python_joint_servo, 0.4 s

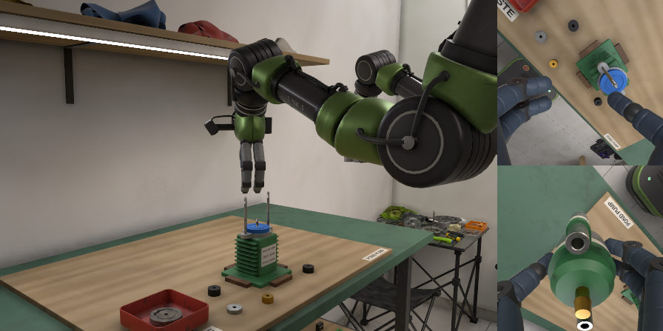R joints 13 18 102 -18 -84 -155, 592 -372 249, 0 0 -100, -75 66 0, 49, tips 0 -33 145, 12 33 146, -12 33 147. L joints -11 17 98 20 -77 152, 604 76 221, 3 -2 -100, 75 -66 4, 57, tips 0 37 136, 12 -36 137, -12 -37 136. Torso joints 759. Base. Camera 60 715 366, 64 -76 -12, -76 -65 0
right.servo_j([0.222, 0.311, 1.781, -0.315, -1.458, -2.710])
right.gripper.move(0.049)
right.move_thumb(0.000, -0.033, 0.145)
right.move_index(0.012, 0.033, 0.146)
right.move_middle(-0.012, 0.033, 0.147)
left.servo_j([-0.196, 0.288, 1.719, 0.356, -1.350, 2.648])
left.gripper.move(0.057)
left.move_thumb(0.000, 0.037, 0.136)
left.move_index(0.012, -0.036, 0.137)
left.move_middle(-0.012, -0.037, 0.136)
torso.move(0.759)
base.move(0.000, 0.000, 0.000)

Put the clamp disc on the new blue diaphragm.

right.servo_j([0.222, 0.313, 1.781, -0.316, -1.459, -2.710])
right.gripper.move(0.034)
right.move_thumb(0.000, -0.012, 0.139)
right.move_index(0.012, 0.014, 0.141)
right.move_middle(-0.012, 0.017, 0.143)
left.servo_j([-0.018, 0.117, 1.757, 0.469, -1.302, 2.438])
left.gripper.move(0.056)
left.move_middle(-0.012, -0.037, 0.137)
